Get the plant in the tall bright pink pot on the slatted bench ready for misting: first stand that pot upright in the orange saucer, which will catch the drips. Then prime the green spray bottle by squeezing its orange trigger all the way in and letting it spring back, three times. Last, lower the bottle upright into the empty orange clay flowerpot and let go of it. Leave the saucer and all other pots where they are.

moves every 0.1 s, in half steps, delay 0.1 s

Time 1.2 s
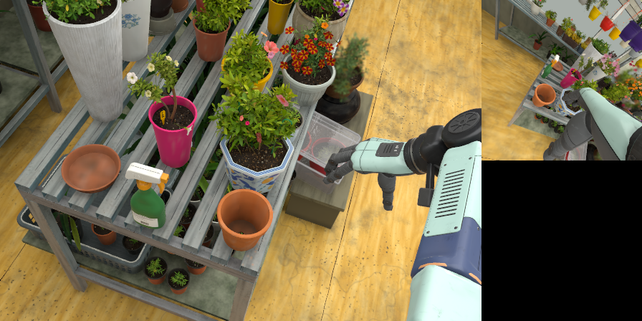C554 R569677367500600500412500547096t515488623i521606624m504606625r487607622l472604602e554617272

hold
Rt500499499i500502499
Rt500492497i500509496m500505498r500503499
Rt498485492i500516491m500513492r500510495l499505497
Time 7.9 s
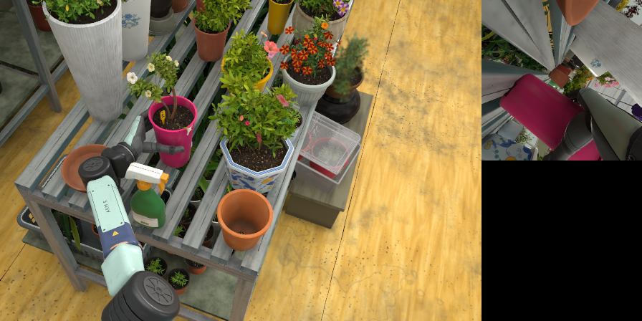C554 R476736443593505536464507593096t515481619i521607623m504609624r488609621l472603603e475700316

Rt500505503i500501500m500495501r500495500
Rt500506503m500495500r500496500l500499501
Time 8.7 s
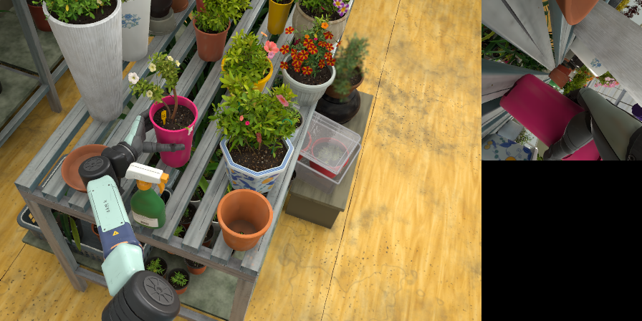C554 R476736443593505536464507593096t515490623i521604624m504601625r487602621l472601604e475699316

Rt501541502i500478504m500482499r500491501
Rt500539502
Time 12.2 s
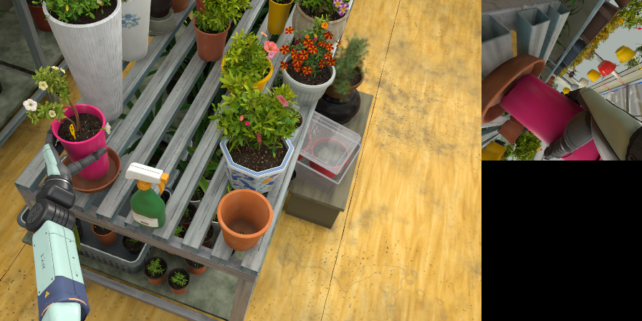C554 R424731426553503585415509553096t515491624i522603625m505601625r489601622l472605601e456691286

hold
hold
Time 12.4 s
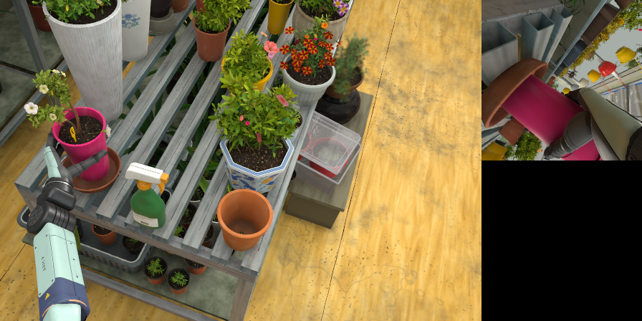C554 R424733426553503585415509553096t515491624i522603625m505601625r489601622l472605601e456692286

Rt495537503i499480504r500491502
hold
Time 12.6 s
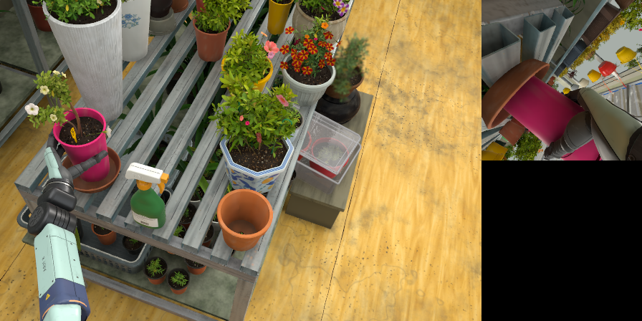C554 R424733426553503585415508553096t515491624i522603625m505601625r489601622l472605601e456692286

hold
R499502498t498520503i499490502m500491500r500496501
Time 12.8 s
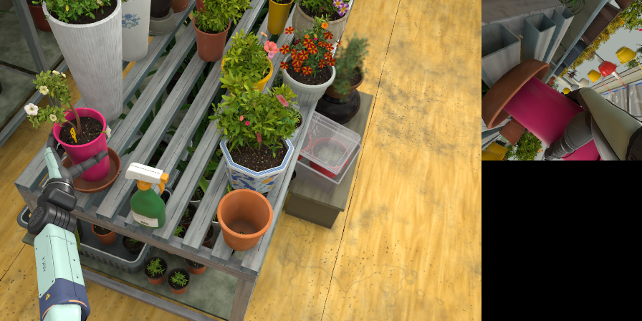C554 R424733426553503585415508553096t514489623i522603625m505600626r488601622l472605601e456692286

Rt501501500i500501500m500501500r500501499
R497502497t501499500i500503499m500503500r500503499l500502499
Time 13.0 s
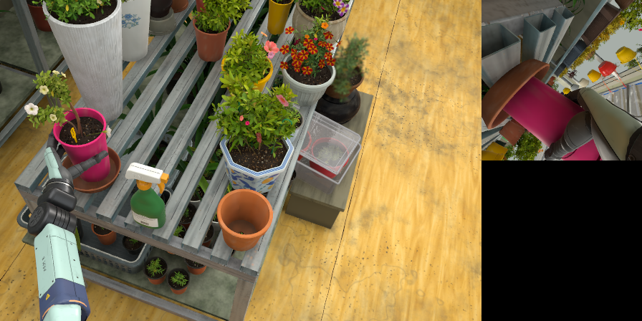C554 R424733426553503585415508553096t513489623i521603625m505600626r488601622l472605601e456692286

Rt500497500i500504499m500505500r500505500l500505497
Rt500495498i500509496m500511497r500511497l500510493
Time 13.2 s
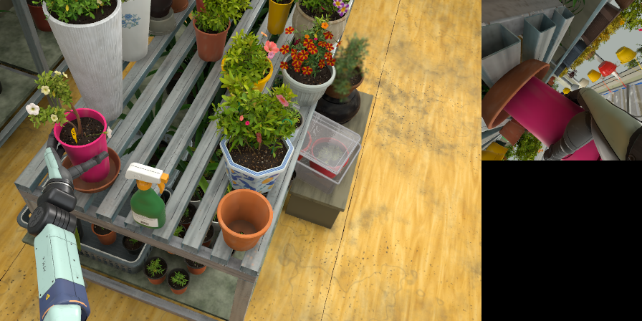C554 R424733426553503585415508553096t515487622i521606624m505601626r488602622l472606601e456692286

Rt499489493i500516490m500515493r500517491l498516486
Rt502486490i500517488m500514492l499510491
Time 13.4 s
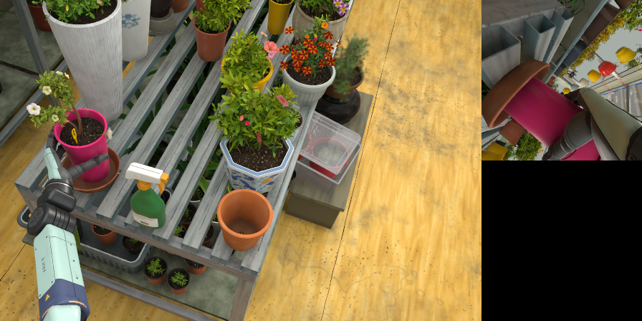C554 R423733425553503585415508553096t515482621i521608623m505606625r488607621l472610598e456692286

Rt500488489i500511492m500510493l500503497
Rt500497497i500501499m500505497l501497503
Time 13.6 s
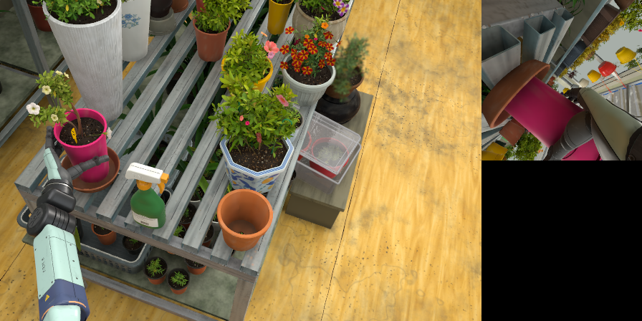C554 R423734425553503585415509552096t515474616i521619617m504616620r488618615l471620589e456692286

R498500494t499502501
R492500481t500504503
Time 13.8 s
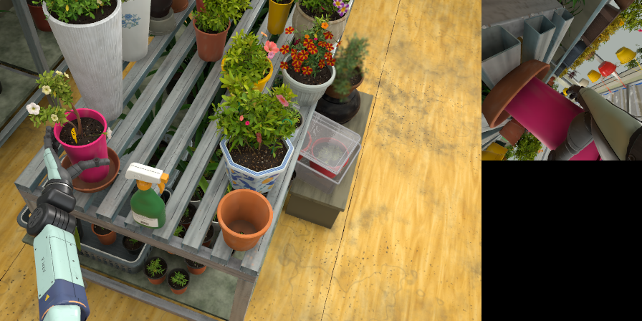C554 R423734425553503585415509553096t515469611i521624613m504620617r488621613l471619590e456692286

R486496456500498503500t500503502
R487490427499494508500i500499500
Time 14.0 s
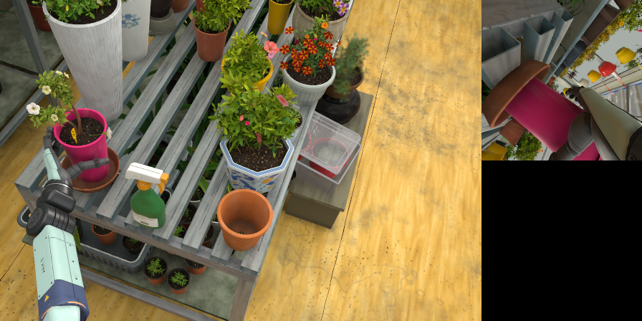C554 R423734424553503585415509552096t515473614i521620615m504621617r488621613l472617592e455692283

R500482405502492514500
R522476397503490519500
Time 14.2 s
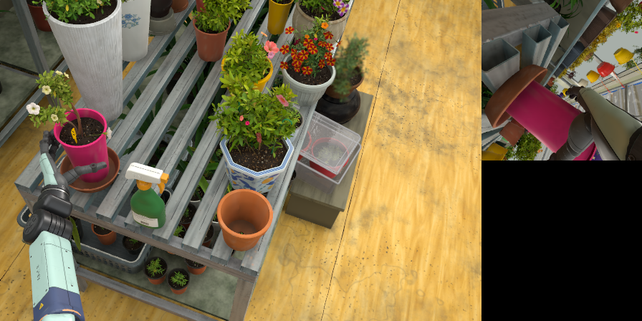C554 R422733420552504585415507552096t515473615i521620616m504621617r488621613l472617592e454691280

R540472402501490520500e461562344
R552470419501492520500e475566366
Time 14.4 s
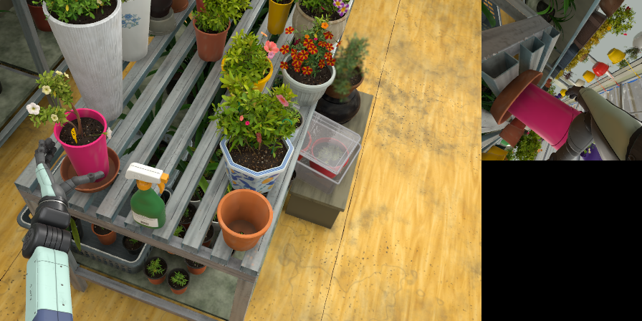C554 R422732412549506587413503549096t515474615i521619615m504621617r488621613l472617592e450692268

R555470435502494517500e490518406
R557474446500496516500e504448444
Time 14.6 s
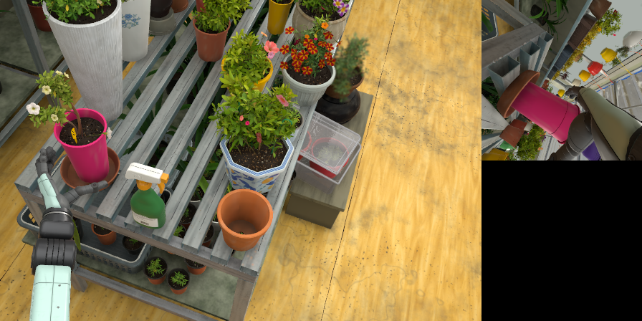C554 R426730404546508589411499546096t515474615i521619615m504621617r488621613l472617592e447698256

R561478448500494516500e517394467
R576476441502492517500e530360477
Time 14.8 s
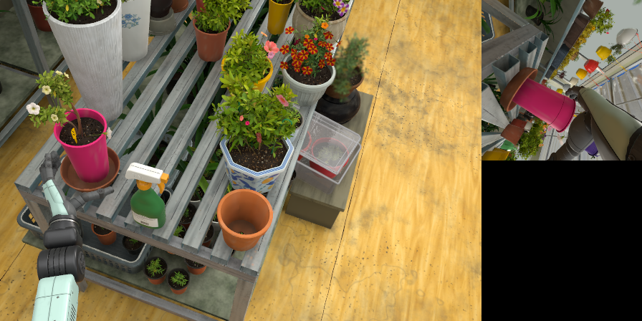C554 R431727399544510589411493545096t515474615i521619615m504621617r488621613l472617592e448692250

R590472430501488520500e544348481
R606468427501486523500e556346489
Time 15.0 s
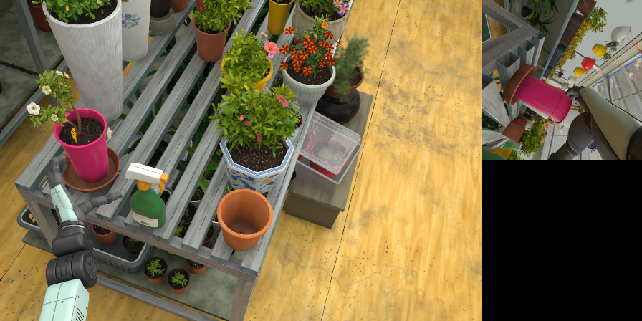C554 R436726396542511590410490543096t515474615i521619615m504621617r488621613l472617592e449686249

R612466431501486523500e560362496
R607468443500488521500e558386506
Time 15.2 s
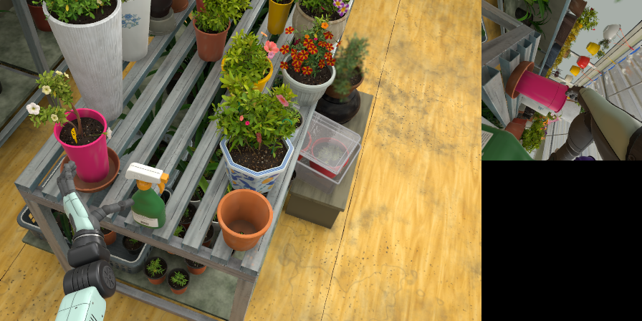C554 R444723390538513591410484540096t515474615i521620615m504621617r488621613l472617592e453673247

R593472458500490518500e550412512
R573478474499492514500e536440514
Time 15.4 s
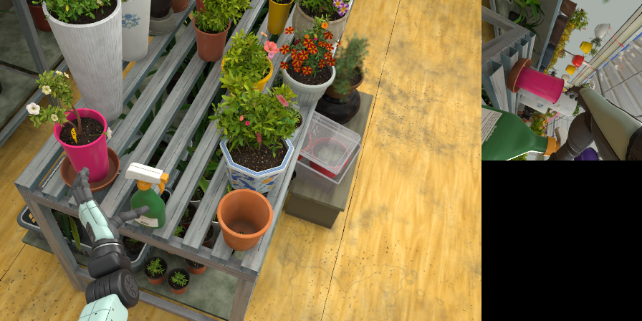C554 R452720385534515593409478536096t515474615i521620615m504621617r488621613l472617592e458663247

R551486485501494510500e525462513
R529492494
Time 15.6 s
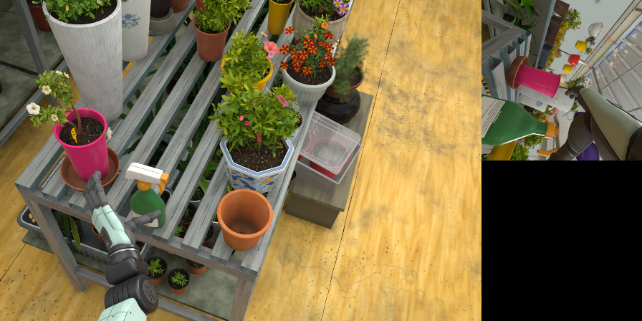C554 R460718382530517594409474533096t515474615i521620615m504621617r488621613l472617592e463656249

hold
hold
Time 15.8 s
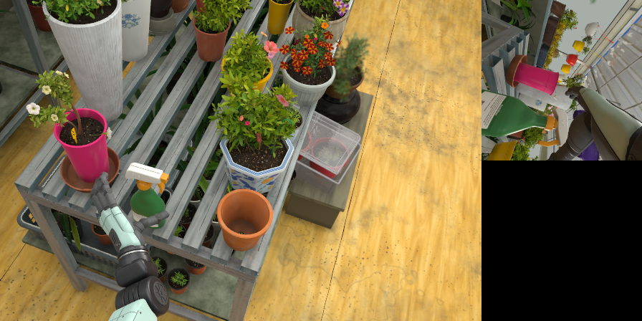C554 R462718381528518594410472532096t515474615i521619615m504621617r488621613l472617592e463655250

hold
hold
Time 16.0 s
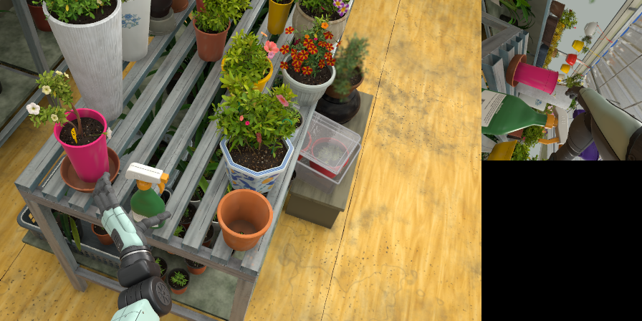C554 R463717381528517594410472532096t515474615i521619615m504621617r488621613l472617592e463655250

Ri500499501
Rt500503503i501496504m500497502r499489504l500497502
Rt502508506i502491507m501493505r499454503l501479512
Rt501511507i502489507m502488507r501425476l505440508
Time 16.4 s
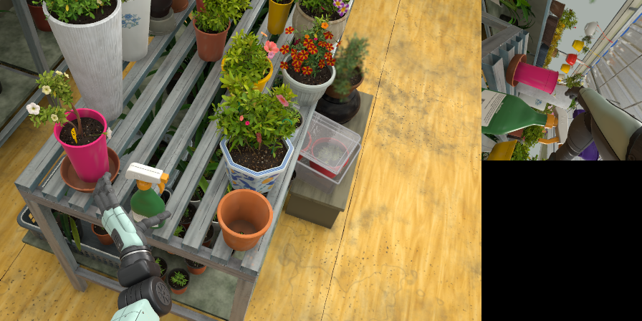C554 R463717381529517594410472532096t515475616i522618618m504619618r488615615l472615594e463655250

Rt500511505i502489505m502488506r502434457l507426479
Ri501493503m501492504r503465453l506444459
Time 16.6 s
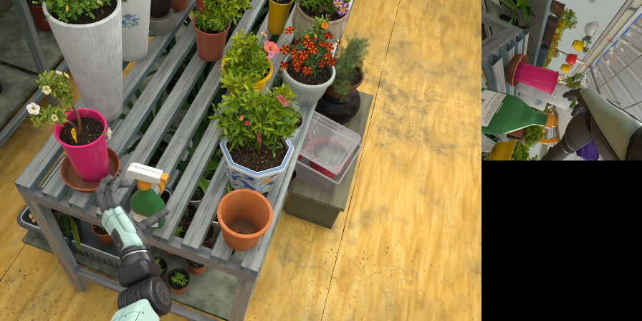C554 R463717381529517594410472533096t516482621i523611622m506612622r488559606l474577606e463655250

Rr501491476l503478459
Rl501499480
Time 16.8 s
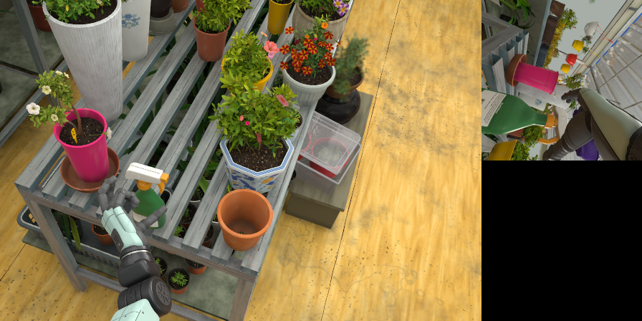C554 R463717381529517594410472533096t516487623i524606624m506607625r490541573l478538572e463655250

Rr500500498l500501494
Rr500500498l500500498
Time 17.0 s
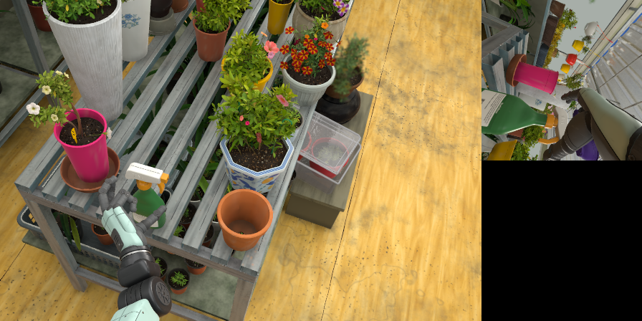C554 R463717381529517594410472533096t515487623i524606624m506607625r490540569l478539561e463655250

Rl500500499
Rr500500498
Rr500500498
hold
Rr500500498
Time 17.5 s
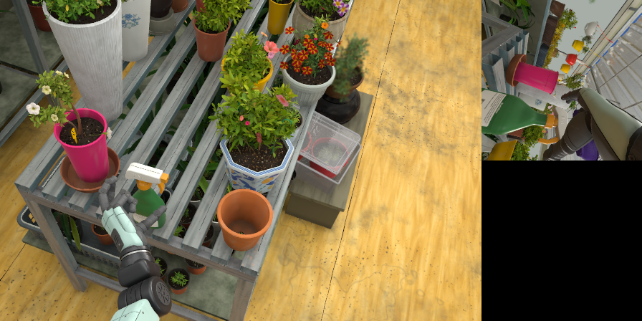C554 R463717381529517594410472533096t515487623i524606624m506607625r490540566l478539560e463655250

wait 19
R501500507
R504500517
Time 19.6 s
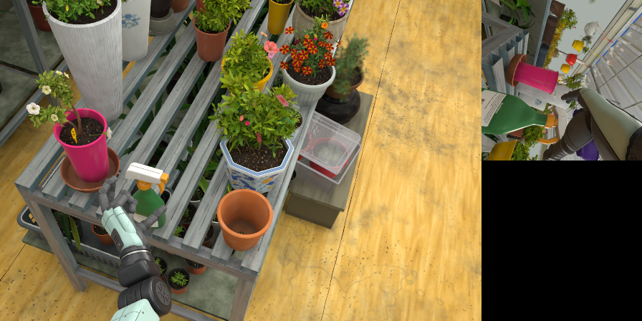C554 R463717381529517594410472533096t515487623i524606624m506607625r490540566l478539560e463655250

R508500528500502500500
R511500535
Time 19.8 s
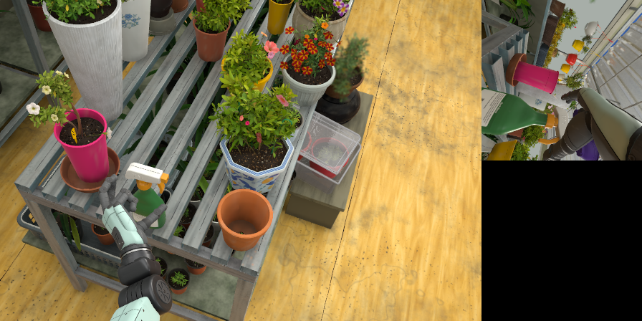C554 R463717383529517594410472533096t515487623i524606624m506607625r490540566l478539560e463655251

R513500539
R513500539e499506535
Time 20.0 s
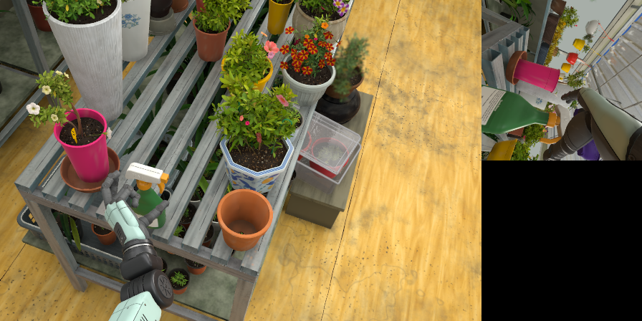C554 R464717386529517594410472533096t515487623i524606624m506607625r490540566l478539560e463655253

R510500533e499508530
R506500526e498506523
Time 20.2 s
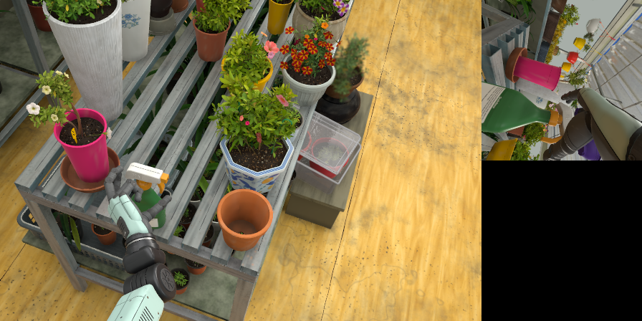C554 R465717389529517594410472533096t515487623i524606624m506607625r490540566l478539560e463655256

Re499504514
Rt500511502i500495501m500495500
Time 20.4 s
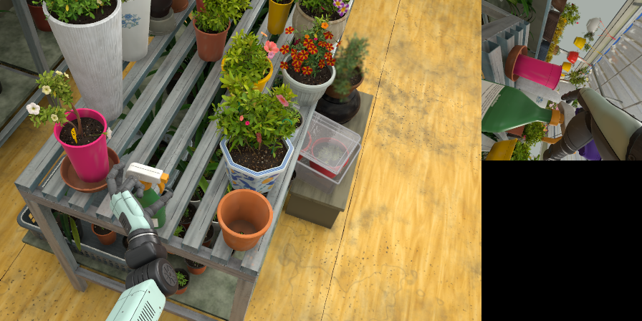C554 R465717391529517594410472533096t515487623i524606624m506607625r490540566l478539560e463656259

hold
Rt500510501i500494500m500495500
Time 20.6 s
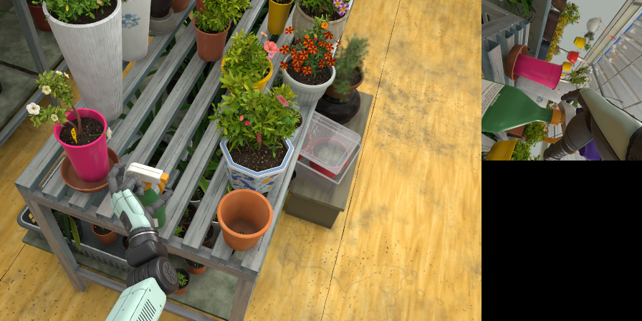C554 R465717391529517594410472533092t515495624i524601625m506603625r490540566l478539560e463656259

Rt500506500i500495500m500495500
Rt499500500i500495500m500495500
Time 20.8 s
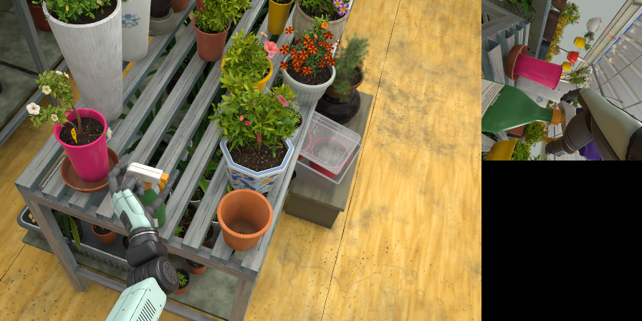C554 R465717391529517594410472533088t515497624i524599625m506601625r490540566l478539560e463656259

R498500501t500499500i500494500m500495500
Ri500499500m500495500
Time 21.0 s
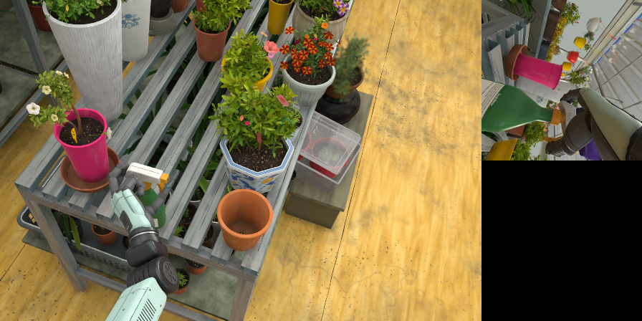C554 R465717391529517594410472533086t515496624i524596625m506598625r490540566l478539560e463656259

R498500501501500502500m500495500
Rt500504500i500498500m500499500
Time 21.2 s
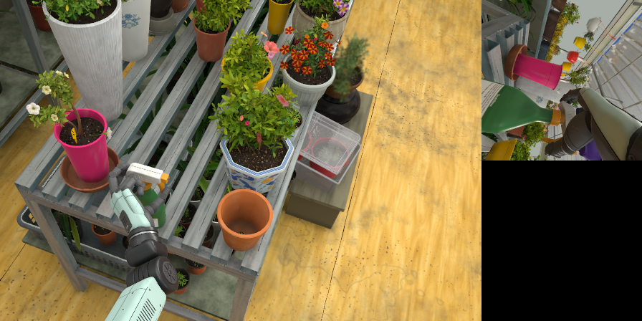C554 R465717392529517594410472533086t515496624i524596625m506596625r490540566l478539560e463656259

R497500500500500503500t500518502i499490501m500493500r500500499l501500499
R496500501501500504500t501532500i499483501m500486499r500500497l501500497
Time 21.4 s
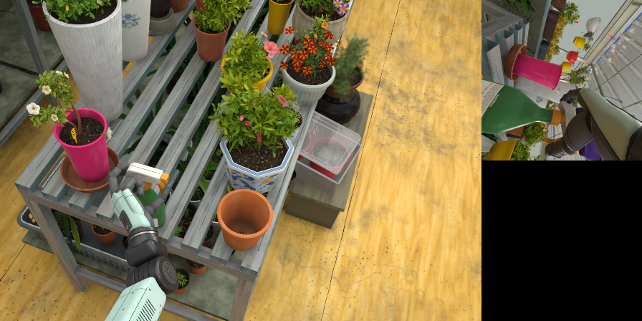C554 R465717392529517594410471533084t515497624i524595625m506596625r490540566l479539560e463656259

R494500502t502541498i499479501m500480499
R493500501502500506500r500500497
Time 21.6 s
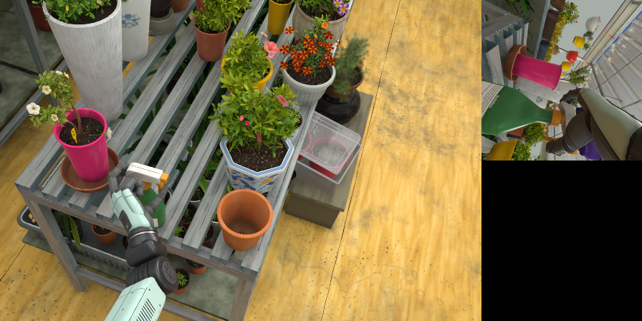C554 R465717392529517594410470533077t516502625i524593625m506594625r490540564l479539558e463656259

R493500501502500506500t499535495i499479499m500480497r500500497l501500497
Ri499480499
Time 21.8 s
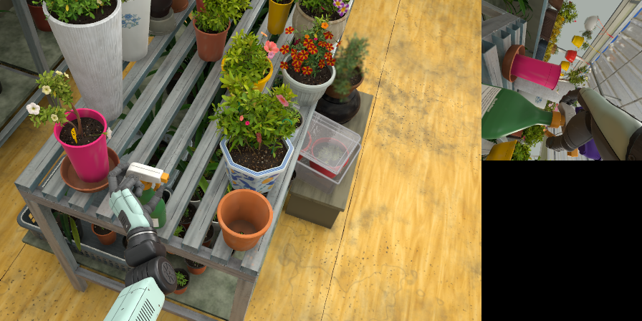C554 R464718392529517594411468533071t517505625i524590626m507592625r490540562l479539556e463657259

R496500501t499534495r500500497
Ri499482499m499482498r500501497l500500498
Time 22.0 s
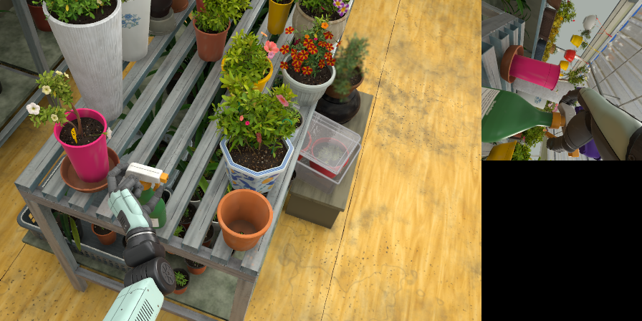C554 R464718392529517594411467533070t516504625i524589626m507591625r490540561l479539555e462657260

hold
hold
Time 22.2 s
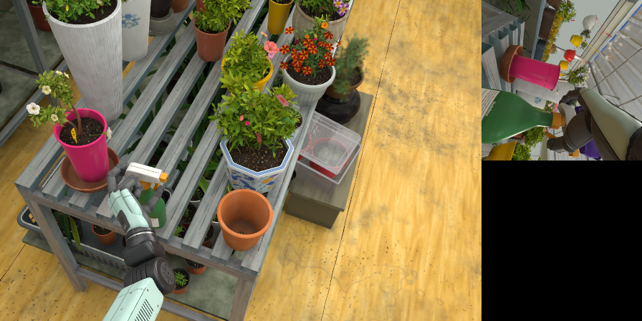C554 R464718392528517594411467533070t515504625i524589626m506591625r490540559l479539553e462657260

R509498498498500494500t500518499i499491500m500491499
R516498494497500490500t501500500i500500501m501500500r500499501l500500501
R517498496497500490500t500498500i500502500m500502500
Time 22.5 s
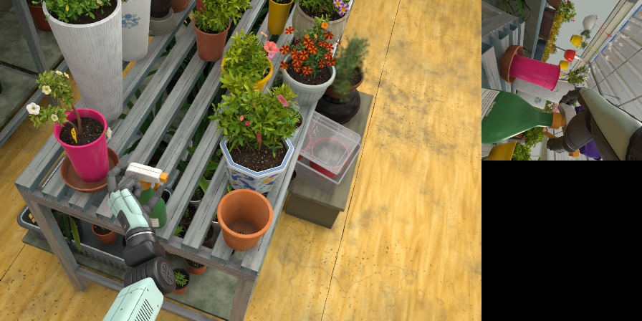C554 R464718392529517594411468533071t516504625i524589626m506591625r490540559l479539553e463657260

R510500497t499498500i500503500m500504500
Rt500497501i500507500m500508500r500500502l501500502
